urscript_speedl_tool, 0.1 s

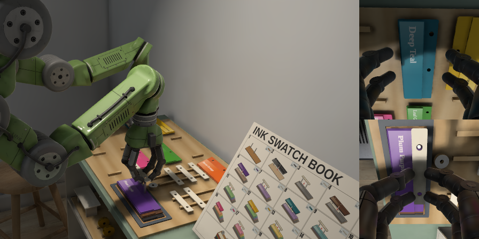R -67 553 954, 0 100 0, 87 0 50, 10, tips 18 -12 146, 18 14 146, -18 13 146, -18 -13 146. L -117 572 1373, 0 100 0, 88 0 47, 68, tips 18 42 147, 18 -42 147, -18 -42 146, -18 42 146. Base. Camera 1368, 2 38 93, 100 -5 0

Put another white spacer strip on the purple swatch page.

speedl(in_tool([0.004, -0.002, 0.015, 0.00, 0.00, 0.00]), a=5) # right
rq_move(255) # right
set_thumb([0.000, 0.000, 0.000]) # right
set_index([0.000, 0.000, 0.000]) # right
set_middle([0.000, 0.000, 0.000]) # right
set_ring([0.000, 0.000, 0.000]) # right
speedl(in_tool([0.000, 0.000, 0.000, 0.00, 0.00, 0.00]), a=5) # left
rq_move(118) # left
set_thumb([0.000, 0.000, 0.000]) # left
set_index([0.000, 0.000, 0.000]) # left
set_middle([0.000, 0.000, 0.000]) # left
set_ring([0.000, 0.000, 0.000]) # left
set_base([0.000, 0.000, 0.00])
